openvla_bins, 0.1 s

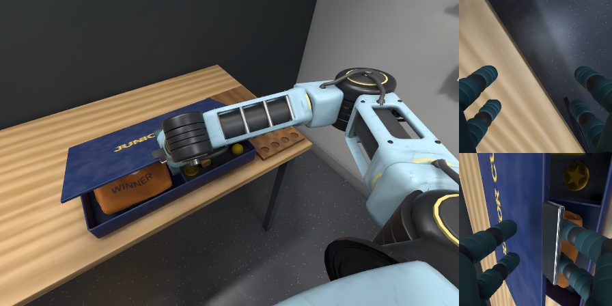R -141 -7 560, -34 8 94, 40 91 7, 32, tips 18 -24 131, 19 24 131, -19 24 131, -19 -24 131. L -424 222 351, 0 66 75, 3 75 -66, 69, tips 19 43 131, 19 -42 131, -19 -43 131, -19 43 131. Base. Head -32 49. Camera 1402, 0 -66 -75

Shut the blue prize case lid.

129 135 133 131 128 128 70 128 128 128 128 128 128 128 128 128 128 128 128 128 128 128 128 128 128 158 128 128 128 128 128 128 128 128 128 128 128 128 128 128 128 128 128
